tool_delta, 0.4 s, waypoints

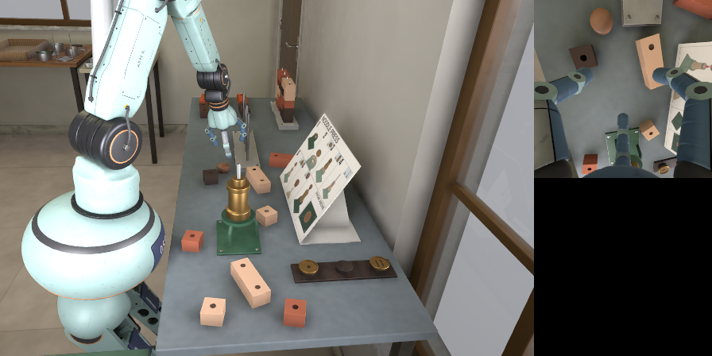R -104 566 1241, 16 96 23, 90 -5 -43, 84, tips 0 -50 147, 43 25 147, -43 25 147. Base. Camera 728, 2 48 87, 100 -4 0

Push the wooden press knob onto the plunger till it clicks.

R550455547507484452499t500501500i501500500m500500500 B500500500
